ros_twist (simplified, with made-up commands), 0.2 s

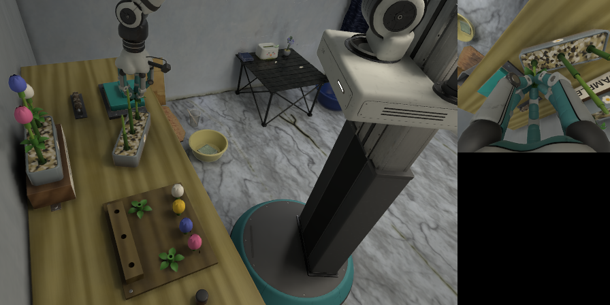R 697 -75 147, 6 -2 -100, 94 34 5, 10, tips 0 -12 147, 13 -4 147, 9 12 147, -7 11 147, -10 -4 147. Camera 480 760 718, -9 -72 -69, -99 1 12

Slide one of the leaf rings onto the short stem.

twist: {linear: {x: -0.001, y: 0.001, z: -0.027}, angular: {x: 0.00, y: 0.00, z: 0.00}}
gripper: {position: 0.000}
thumb: {thumb_x: -0.003, thumb_y: -0.010, thumb_z: 0.005}
index: {index_x: 0.015, index_y: -0.007, index_z: 0.010}
middle: {middle_x: 0.010, middle_y: 0.014, middle_z: 0.010}
ring: {ring_x: -0.011, ring_y: 0.013, ring_z: 0.008}
little: {little_x: -0.013, little_y: -0.008, little_z: 0.006}
